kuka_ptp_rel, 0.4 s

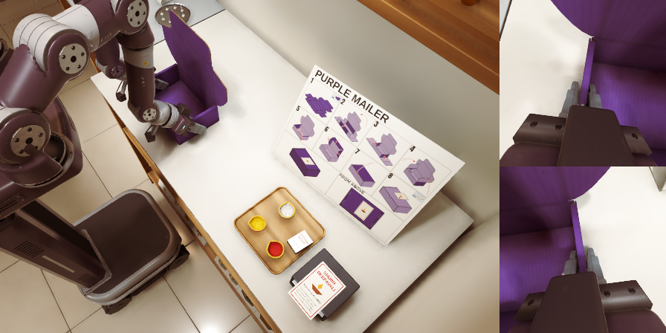R joints -19 66 17 113 20 -51 -1, 440 -123 29, 59 -9 -80, 0 -99 11, 19. L joints -21 52 42 95 25 -44 -5, 446 111 29, 59 9 -80, 0 -99 -11, 19. Torso joints 804. Base. Camera 167 -734 917, 30 39 -87, 78 -62 -1

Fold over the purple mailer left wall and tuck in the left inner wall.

R: PTP_REL {A1 0.09, A2 0.41, A3 -0.02, A4 -0.41, A5 -0.04, A6 0.18, A7 -0.01}
R: GRIP(18.6)
L: PTP_REL {A1 -0.08, A2 0.66, A3 0.11, A4 -0.58, A5 -0.06, A6 -0.40, A7 0.05}
